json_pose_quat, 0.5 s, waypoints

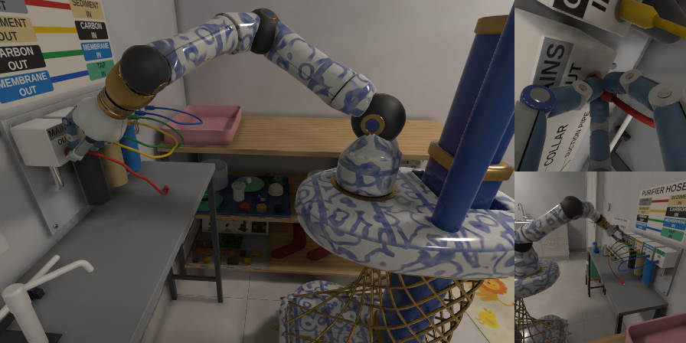R 695 119 1015, 77 -16 -62, -61 12 -78, 5, tips 0 -6 144, 11 5 146, -12 6 146. Base. Camera 297 602 1226, 5 -89 -46, -100 -6 1
{"arm": {"position": [0.695, 0.119, 1.015], "rotation": [0.272, -0.572, 0.696, -0.339], "gripper": 0.005, "thumb": [0.000, -0.006, 0.144], "index": [0.011, 0.005, 0.146], "middle": [-0.012, 0.006, 0.146]}, "base": [0.000, 0.000, 0.000]}

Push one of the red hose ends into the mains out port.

{"arm": {"position": [0.693, 0.118, 1.015], "rotation": [0.271, -0.571, 0.696, -0.340], "gripper": 0.000, "thumb": [0.000, -0.005, 0.144], "index": [0.002, 0.003, 0.142], "middle": [-0.003, 0.004, 0.142]}}
